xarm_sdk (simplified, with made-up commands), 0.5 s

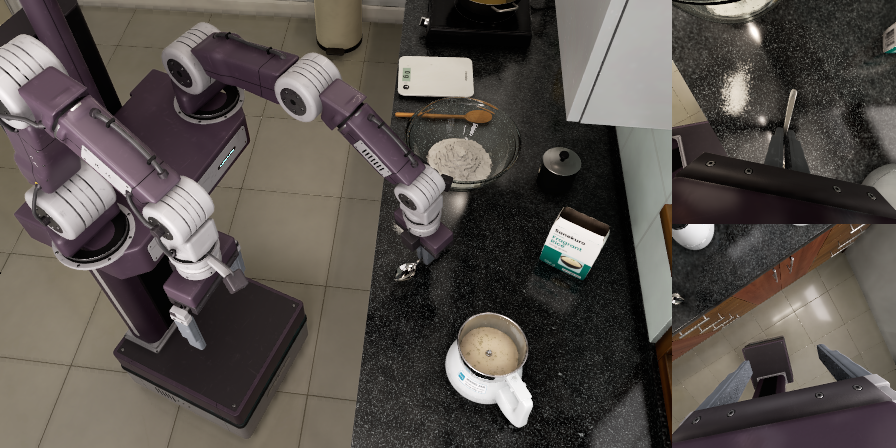R 358 -230 255, 0 0 -100, 0 -100 0, 110. L 579 139 36, 7 16 -99, 92 -40 0, 6. Camera 758 -548 1135, -28 50 -82, 89 45 -4
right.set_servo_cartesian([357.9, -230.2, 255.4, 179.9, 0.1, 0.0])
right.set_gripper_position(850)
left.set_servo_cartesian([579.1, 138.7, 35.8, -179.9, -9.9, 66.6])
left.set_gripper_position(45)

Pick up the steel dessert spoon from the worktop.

right.set_servo_cartesian([357.9, -230.1, 255.4, 179.9, 0.1, 0.0])
left.set_servo_cartesian([560.9, 131.7, 21.5, -179.8, -10.0, 85.5])
left.set_gripper_position(1)
